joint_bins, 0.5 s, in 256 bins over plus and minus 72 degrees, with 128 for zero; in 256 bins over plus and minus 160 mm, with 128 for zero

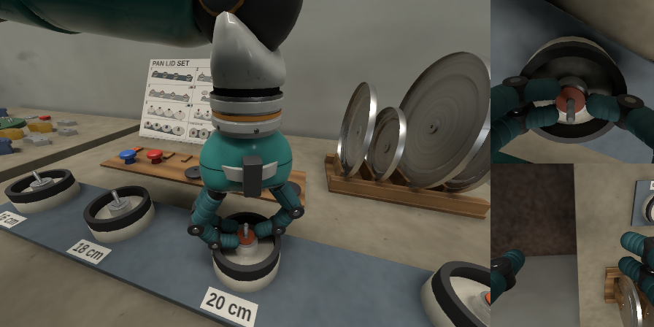R joints 99 115 -61 116 119 -105 -61, 308 -422 339, 0 1 -100, -1 100 1, 80, tips 0 -49 145, 12 48 147, -12 48 147. L joints 85 46 -81 123 -104 82 30, 341 75 41, 1 0 -100, 42 -91 1, 19, tips 0 19 129, 12 -17 130, -12 -17 130. Torso joints 467. Base. Head 18 29. Camera 194 28 234, 83 27 -48, 31 -95 0

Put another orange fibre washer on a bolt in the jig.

128 128 128 128 128 128 128 162 128 128 128 128 128 128 128 128 128 129 129 129 129 130 129 128 47 128 129 128 128 127 128 128 127 128 128 128 128 128 128 128
